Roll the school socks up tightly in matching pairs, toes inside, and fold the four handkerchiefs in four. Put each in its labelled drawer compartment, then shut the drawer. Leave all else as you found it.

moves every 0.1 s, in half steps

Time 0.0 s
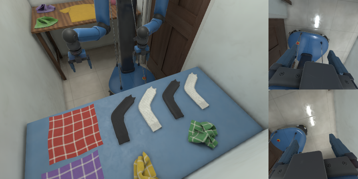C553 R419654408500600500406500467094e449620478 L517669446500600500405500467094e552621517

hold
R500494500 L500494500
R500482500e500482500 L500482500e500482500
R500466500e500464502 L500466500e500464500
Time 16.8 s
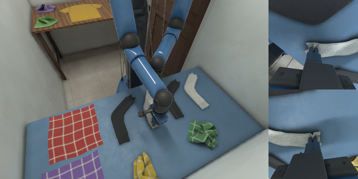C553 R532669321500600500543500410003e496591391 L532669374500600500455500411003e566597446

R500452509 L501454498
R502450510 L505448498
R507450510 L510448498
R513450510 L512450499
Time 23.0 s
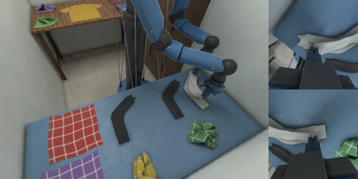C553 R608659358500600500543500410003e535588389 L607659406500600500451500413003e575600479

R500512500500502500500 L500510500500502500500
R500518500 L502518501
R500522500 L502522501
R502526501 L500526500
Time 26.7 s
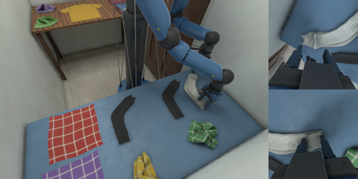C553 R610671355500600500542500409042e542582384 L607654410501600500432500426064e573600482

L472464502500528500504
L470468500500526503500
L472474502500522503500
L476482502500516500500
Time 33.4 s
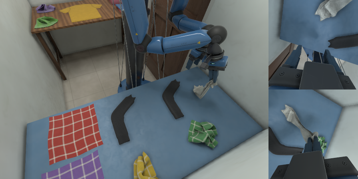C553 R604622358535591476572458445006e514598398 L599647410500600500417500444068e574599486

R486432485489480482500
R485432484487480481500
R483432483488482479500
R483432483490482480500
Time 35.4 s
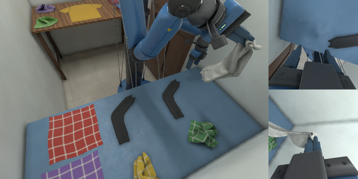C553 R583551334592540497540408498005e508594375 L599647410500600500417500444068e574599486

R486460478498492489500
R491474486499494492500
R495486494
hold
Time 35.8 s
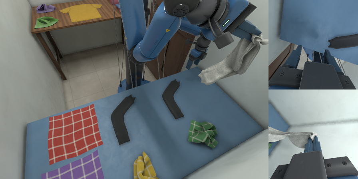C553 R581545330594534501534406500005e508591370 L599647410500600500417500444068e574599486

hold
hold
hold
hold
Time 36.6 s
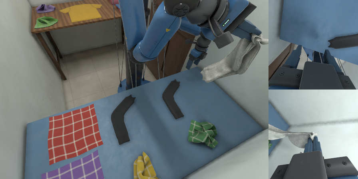C553 R581545331594535501535406500005e508591370 L599647410500600500417500444068e574599486

hold
hold
hold
hold
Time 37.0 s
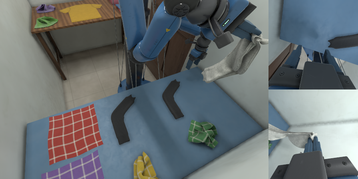C553 R581545331594535501535406500005e508591370 L599647410500600500417500444068e574599486

hold
hold
hold
hold
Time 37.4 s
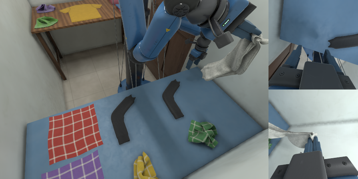C553 R581545331594535501535406500005e508591370 L599647410500600500417500444068e574599486

hold
hold
hold
hold
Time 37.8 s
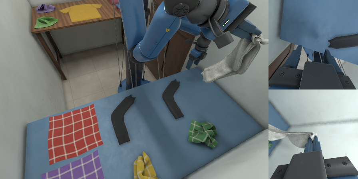C553 R581545331594535501535406500005e508591370 L599647410500600500417500444068e574599486

hold
hold
hold
hold
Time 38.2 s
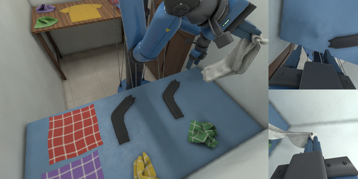C553 R581545331594535501535406500005e508591370 L599647410500600500417500444068e574599486

hold
hold
hold
hold
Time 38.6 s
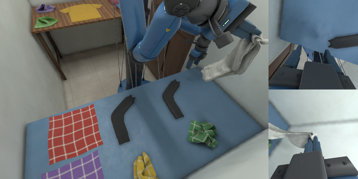C553 R581545331594535501535406500005e508591370 L599647410500600500417500444068e574599486

hold
hold
hold
hold
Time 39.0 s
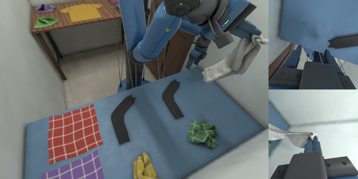C553 R581545331594535501535406500005e508591370 L599647410500600500417500444068e574599486

L501502496497502500500
L498506489494506498500
L496512478489512495500
L495514466485520494500
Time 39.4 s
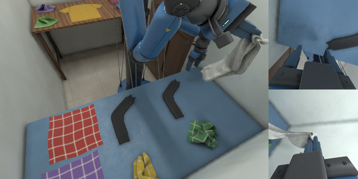C553 R581545331594535501535406500005e508591370 L598649406502600493414499450068e574599486

L493516458479526492500
L491516454474528491500
L491512454474532488500
L490508453473538486500
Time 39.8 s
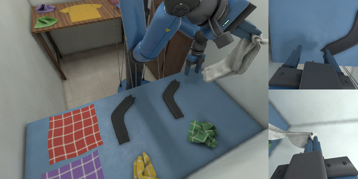C553 R581545331594535501535406500005e508591370 L596652396506596474404499472068e575598489

L487506453475540484500
L486504455476542482500
L485500457474542481500
L482498457475540480500
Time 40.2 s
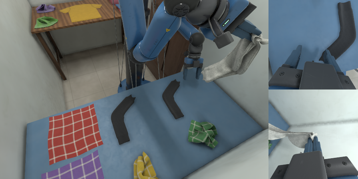C553 R581545331594535501535406500005e508591370 L593653387507590457400508499068e575598492

L479496460475540477500
L480492463475540477500
L479490467475538477500
L476488468475536477500
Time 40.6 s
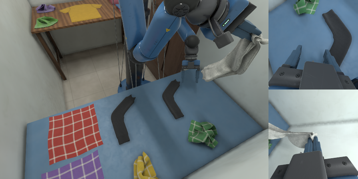C553 R581545331594535501535406500005e508591370 L588651378506577436409530528068e577597494

L474486471474534474500
L474482474473534473500
L476480478474534471500
L478480479475532467500
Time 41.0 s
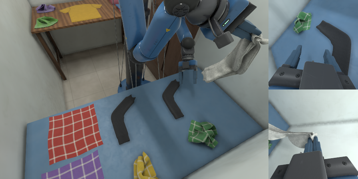C553 R581545331594535501535406500005e508591370 L583647372503562421428555541068e578596497

L483474480473530458500
L489466482471530452500
L494458481472530447500
L498452479472528440500
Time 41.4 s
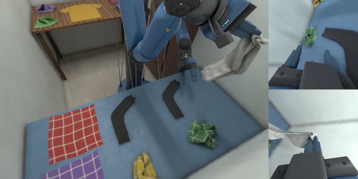C553 R581545331594535501535406500005e508591370 L580639368503542409465586538068e580596499

L504452481477524434500
L506460485482522430500
L509472491490520429500
L511484495497518429500
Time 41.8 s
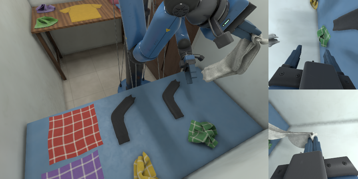C553 R581545331594535501535406500005e508591370 L582631365506529404522593529068e580596499

L513490499500516428500
L513492499501514427500
L513492499503514425500
L511490498504514426500
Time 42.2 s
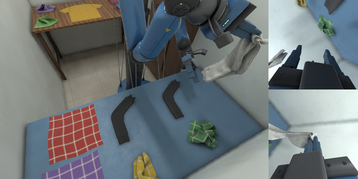C553 R581545331594535501535406500005e508591370 L584630365509525404567570525068e580596499

L511488498503514428500
L508486499503512428500
L508488499504512426500
L508488499504512426503
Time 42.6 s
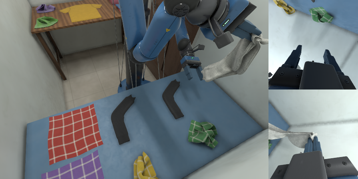C553 R581545331594535501535406500005e508591370 L586627364513521403598515516068e580596499

L508486499506512428500
L506486499506512428504
L503486500504512426500
L501486498504510426500
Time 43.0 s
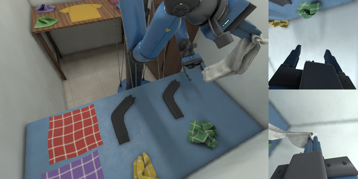C553 R581545331594535501535406500005e508591370 L587624364515516402591458507072e580596499

L501484498506510428500
L501484498506510428505
L501486498504510426500
L500486497504508426500
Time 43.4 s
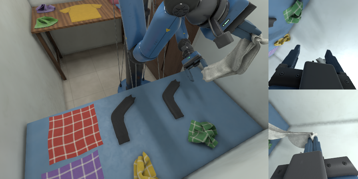C553 R581545331594535501535406500005e508591370 L587621364515511402560420500077e580596499

L497484498506508428500
L496486499506508428505
L496486499505508429500
L494486498503508431500
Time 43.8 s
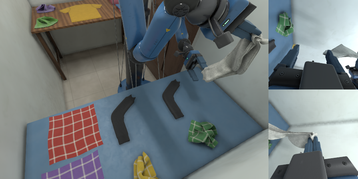C553 R581545331594535501535406500005e508591370 L586618363513505401500400495082e580596499

L493486500503506435500
L491488499502506440504
L491488499502506442500
L491488499502504447503
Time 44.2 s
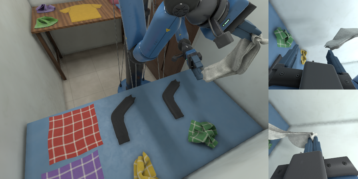C553 R581545331594535501535406500005e508591370 L585615363510501401454411494089e580596499

L488490499500504453500
L488490499499506457500
L488492499500506463500
L490494500501504468504
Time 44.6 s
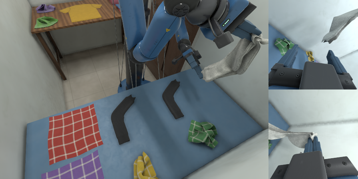C553 R581545331594535501535406500005e508591370 L582613363506498400429430497093e580596499

L492494501499502474500
L493496500500502480500
L496498499501502486500
L497498500500502493500
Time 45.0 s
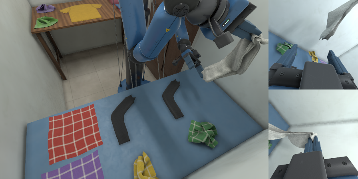C553 R581545331594535501535406500005e508591370 L581613363505497400419441498093e580596499

hold
hold
hold
L500498497
L499494494501502498500
